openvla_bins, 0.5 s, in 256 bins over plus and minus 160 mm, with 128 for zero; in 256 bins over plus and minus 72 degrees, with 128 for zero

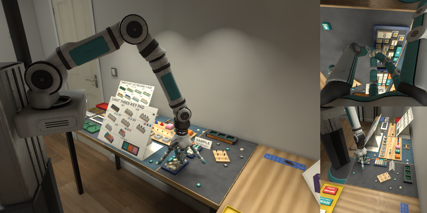R 106 266 967, 2 94 34, 1 -34 94, 13, tips 0 -15 146, 109 -35 133, 8 11 147, -9 12 146, -107 -34 135. Base. Camera 644, -2 -94 -34

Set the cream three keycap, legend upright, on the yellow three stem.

109 138 130 128 157 139 20 128 128 128 128 128 128 128 128 128 128 128 128 128 128 128 128 128 128
